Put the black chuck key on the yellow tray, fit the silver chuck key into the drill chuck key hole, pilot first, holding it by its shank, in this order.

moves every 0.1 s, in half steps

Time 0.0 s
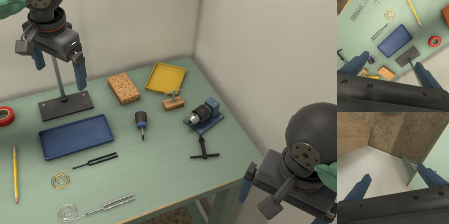C548 R557642323500600500414500551110e639600228 L450638400500600500414500551110e330597362

R501498496 L501496496500500500460
L521504497500496500460
L551514496500490500460
R502498498 L580524495500484500500
L596530496502480500500
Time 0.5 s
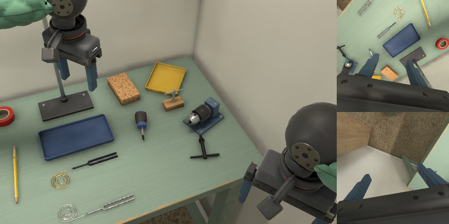C548 R557642323500600500414500551110e639600228 L463643400500600500409500543064e339600367

L600534496502478500500
L598534496500478500500e597528541
L598534494500480500500
R499496496 L598532496502480498500
L596538496502480498500
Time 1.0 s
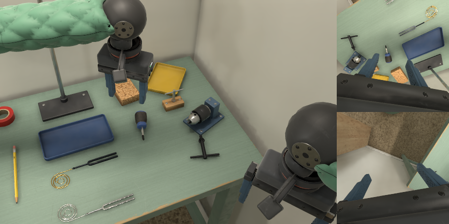C548 R557642323500600500414500551110e639600228 L489653400500600500403500524064e363608376

L598540496500478500500
L596542496500478500500
L598544496502480498500e603530515
L592544497502480498500e598526510
L592546495502478498500
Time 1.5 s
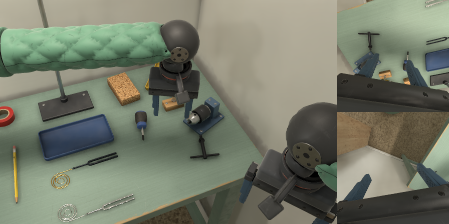C548 R558642323500600500414500551110e639600228 L516666399500600500400500504064e388616381

L586548496500480498500
L586554496500480500500
L575552498502482500500
L561546498502484498500
L539530498500488498500
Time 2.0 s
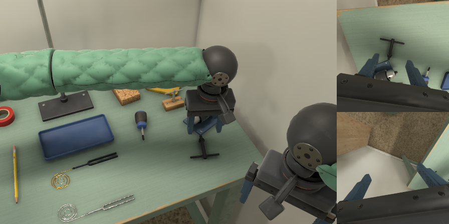C548 R558642323500600500414500551110e639600228 L536680399499600500401499486064e410625379

L512510498
hold
hold
hold
hold
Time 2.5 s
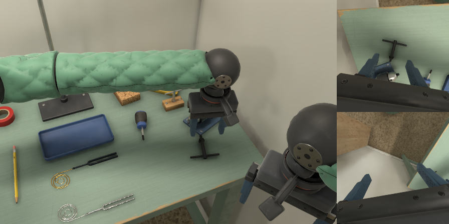C548 R558642323500600500414500551110e639600228 L537681399500600500401500486064e412626379

hold
L496496499
L494494499
hold
hold
hold
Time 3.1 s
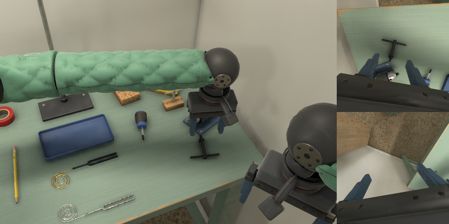C548 R558642323500600500414500551110e639600228 L537680399500600500401500486064e411626379

L500536498500502500462e515514494
L500574498e518530489
L498580500e516538487
L498566500e516532489
L498540498
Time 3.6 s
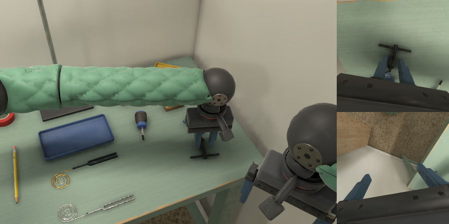C548 R558642323500600500414500551110e639600228 L537696399499600499401499486026e412631377

L498516500
L498500500
hold
L498498498502500500474
hold
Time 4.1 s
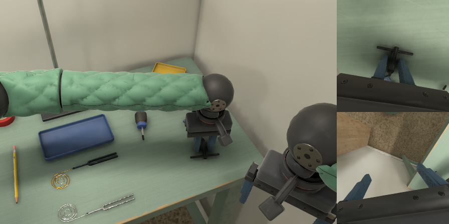C548 R558642323500600500414500551110e639600228 L537699399500600500401500486021e413632377

hold
hold
L498490500
L498460500500504500500
L498428500500508498500
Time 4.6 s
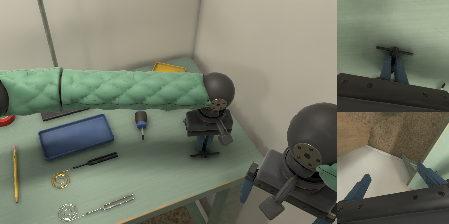C548 R558642323500600500414500551110e639600228 L537696399499600500401499488009e412631377

L495406505498520498500
L489402518498530500500e508452515
L481422552500534502500
L472458581500534502500
L465482598500536500500
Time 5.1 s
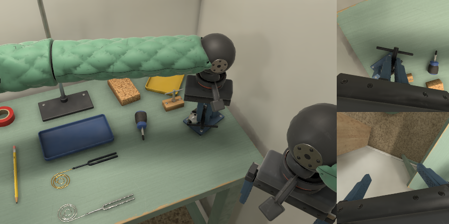C548 R558642323500600500414500551110e639600228 L534676409499600500401499514009e410620381

L463492601500536498500
L460496603500534500500
L463496599502534500500e520482503
L463494599502536500500e528478505
L465494600502534498500
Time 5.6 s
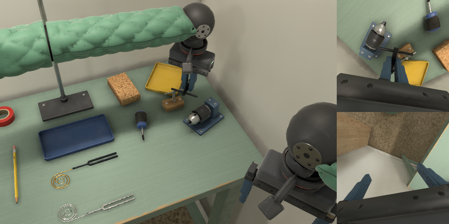C548 R558642323500600500414500551110e639600228 L526676434500600499409500542009e410614382

L463496601502534500500
L463500601502536500500
L468512594502536500500
L469528586502534500500
L478544557502528500500
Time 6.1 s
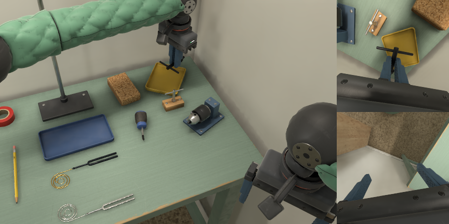C548 R557642323500600500414500551110e639600228 L516679464500600499430500572009e418612382

L489554529502524500500
L495536507502514500500
hold
hold
hold
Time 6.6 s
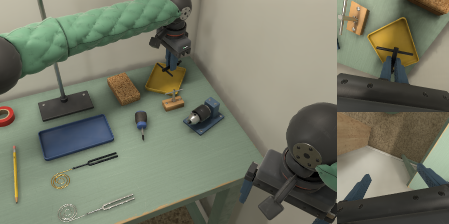C548 R557642323500600500414500551110e639600228 L514687468500600500439500579009e421615381

L499522496e542510493
L499546496
L498548498
L496538497
L497522495
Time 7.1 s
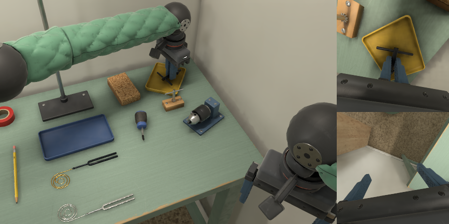C548 R558642323500600500414500551110e639600228 L514697468500600500439500579009e424619380

L499508496500500498517
hold
L498498498500500500500
hold
hold
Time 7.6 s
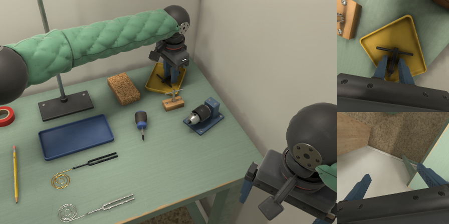C548 R558642323500600500414500551110e639600228 L514698468500600500439500579026e424620380

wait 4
L499496496
hold
L499496496
hold
hold
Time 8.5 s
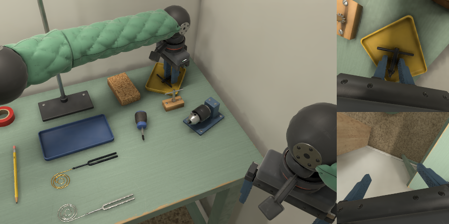C548 R558642323500600500414500551110e639600228 L514698467500600500439500579026e424620380

L497460491500504500500
L499426482500508500500
L500406462500514500500e484464511
L504416438500520500500
L506434416500522500500
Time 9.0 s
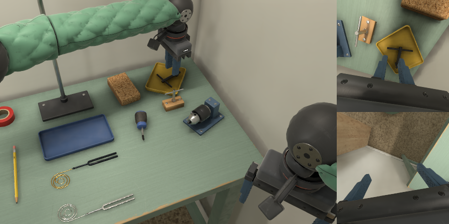C548 R557642323500600500414500551110e639600228 L515681459500600500447500585026e413613382

L508464402500522500500
L510482406498520500500
L507492422498516500500
L504496454498510500500
hold
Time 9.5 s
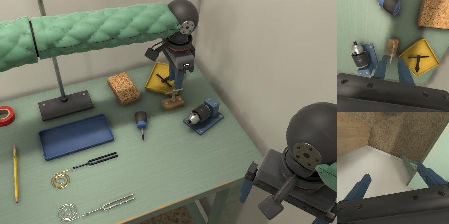C548 R557642323500600500414500551110e639600228 L517676439500600501461499592026e402613382

hold
L498498498
L498502498
L498526498500496500500e525512498
L498552498500494500500
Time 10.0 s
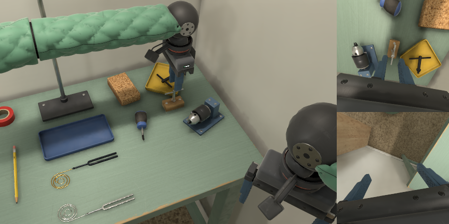C548 R557642323500600500414500551110e639600228 L517679439500600500461500592026e402614382

L496560497
L496550497500498500500
L498530498
L500512498
L500500498
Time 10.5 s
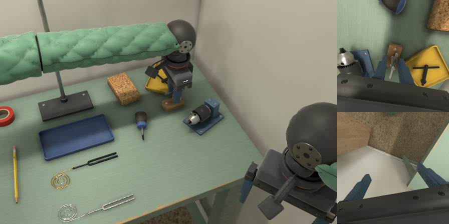C548 R557642323500600500414500551110e639600228 L517691439500600500459500591026e404619381

hold
L498496498502500500474
hold
hold
hold
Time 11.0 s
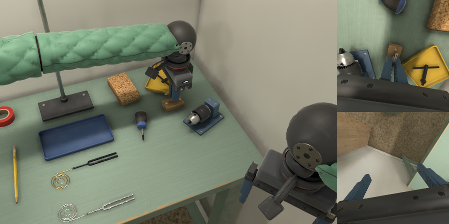C548 R558642323500600500414500551110e639600228 L516691439500600501459499591007e404619381

L498494498
L498478498
L501458496
L506440489500498500500e515480505
L514430478498496500500e521472508
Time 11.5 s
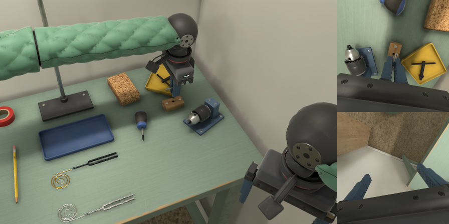C548 R557642323500600500414500551110e639600228 L517683438500600501458499591007e403616382

L525436462498496500500e526482504
L535448447500496500500e532490503
L543464436500496500500
L545480435500496500500
L540490442500496500500
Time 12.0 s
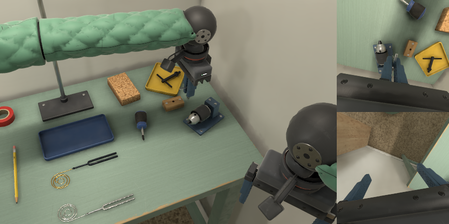C548 R558642323500600500414500551110e639600228 L527672424500600500455500589007e406612383

L530494452
L517496470498498500500
hold
hold
hold
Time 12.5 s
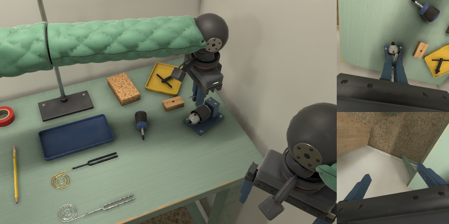C548 R558642323500600500414500551110e639600228 L531672417500600500453500588007e409613382

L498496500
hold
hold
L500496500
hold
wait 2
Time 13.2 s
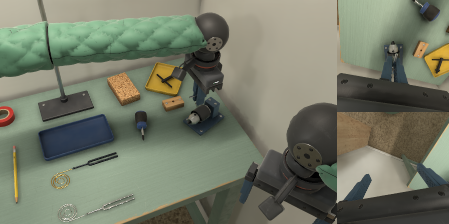C548 R558642323500600500414500551110e639600228 L532672418500600500453500588007e409613382

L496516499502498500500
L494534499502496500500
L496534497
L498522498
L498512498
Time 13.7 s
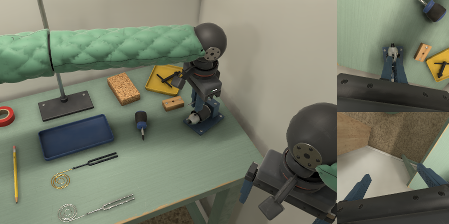C548 R558642323500600500414500551110e639600228 L531678418500600500452500588007e409617382

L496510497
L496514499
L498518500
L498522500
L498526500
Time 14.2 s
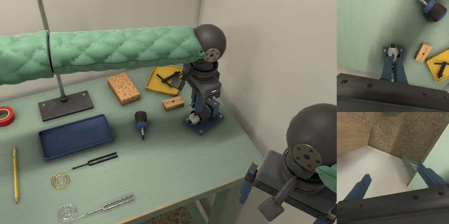C548 R557641323500600500414500551110e639600228 L531678418500600501452499588007e410617382

hold
hold
L496518499
hold
L496514499
L496500497e514498500
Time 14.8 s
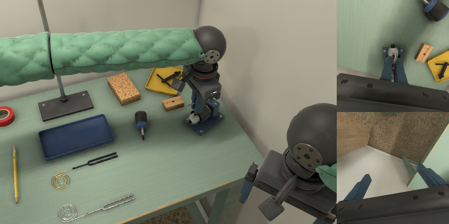C548 R558642323500600500414500551110e639600228 L531680418500600501452499588007e410618381

L498486498498500502500
L494476497492500511500
L491470494488500520500
L493478493491500517500
L497490495
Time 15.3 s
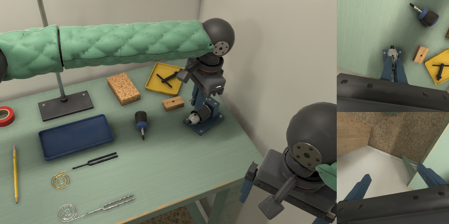C548 R558642323500600500414500551110e639600228 L531676417489599494452500588007e415614382

hold
hold
L498498500
hold
hold
L498498498
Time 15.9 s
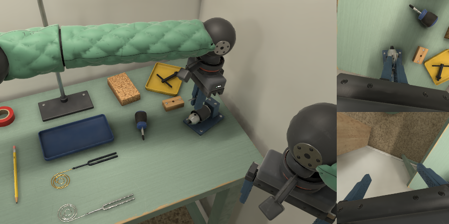C548 R558642323500600500414500551110e639600228 L531676417489599494452500588007e415614382

hold
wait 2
L496506499
L496514499500500502500
L498516500
L500514500
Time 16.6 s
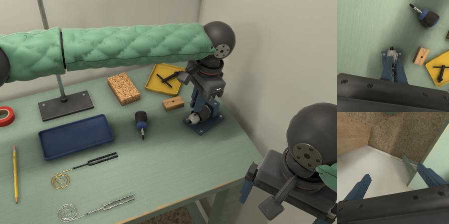C548 R558642323500600500414500551110e639600228 L530678418488599494452500588007e416615382

L498512498
L496510497
L496508497
L498508498
L498510498
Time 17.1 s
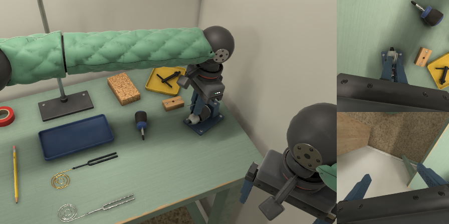C548 R558642323500600500414500551110e639600228 L531682418488599494452500588007e416617381

L496510497
L496504497
hold
hold
L496500497498500500519
hold
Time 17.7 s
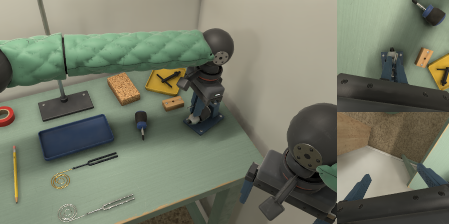C548 R558642323500600500414500551110e639600228 L531683418489599494452500588007e416617381

hold
L498498500
L498484500
L498460498e518482503
L498436498
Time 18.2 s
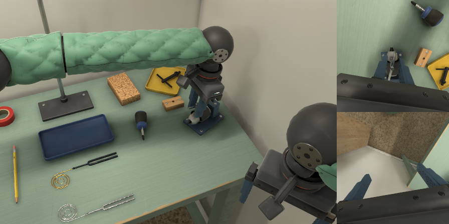C548 R558642323500600500414500551110e639600228 L530680418488599493452500588026e416616382

L498422498
L498422498
L498430500
L498450500
L496476499
